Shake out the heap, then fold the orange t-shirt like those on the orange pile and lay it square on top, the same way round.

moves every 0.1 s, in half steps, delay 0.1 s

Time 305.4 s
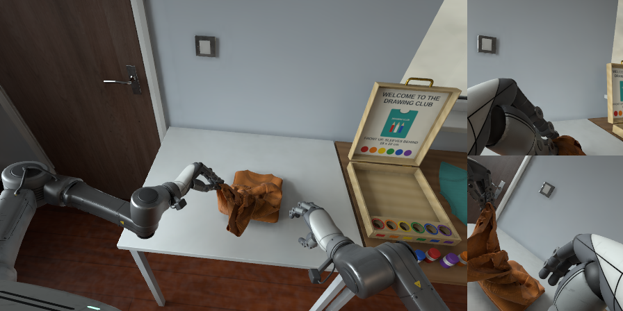C544 R550661347480587545485452586054t513515634i525585635m506585636r489587631e607641228 L493654381574562524493542409000t517460636i525446636m503450635r488450631e367638361

R484510484524510514500e473562459 Lt505464484
R483514485524510514500e469564461 Lt505464484
R480516486523508516500i501500500e461584463 Lt505464483
R479516488523508516500e448600467 Lt505464483
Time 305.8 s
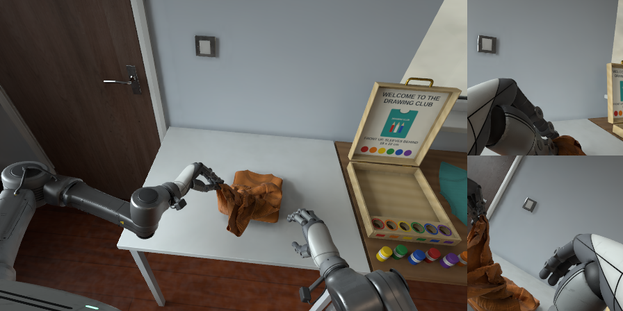C544 R547663345474575561497436577053t513516634i524585635m506586636r489587631e600656219 L493655381574562524494542409000t517460636i525446636m503450635r488450631e367638361

R478516490523510516500e438604471 Lt505464483
R477518491523510516500e431600471 Lt505464484
R475520492523510516500 Lt505464484
R474520494524510514500 Lt505464484
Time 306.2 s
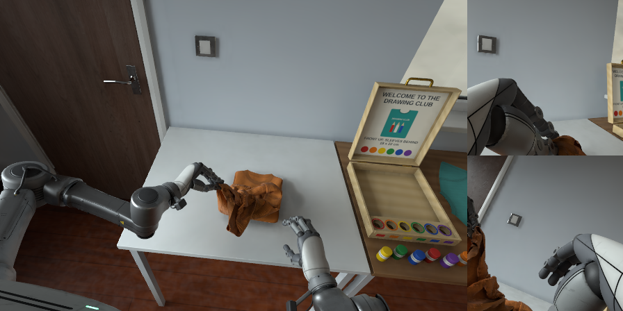C544 R543666344472562573509426567053t513516634i525585635m506585636r489587631e590673214 L493654381574562524493542409000t517460636i525446636m503450635r488450631e367638361

R474522494523510516500 Lt505464483
R471522494523508516500 Lt505464483
R470524496523508516500 Lt505464483
R469526498523510516500 Lt505464484
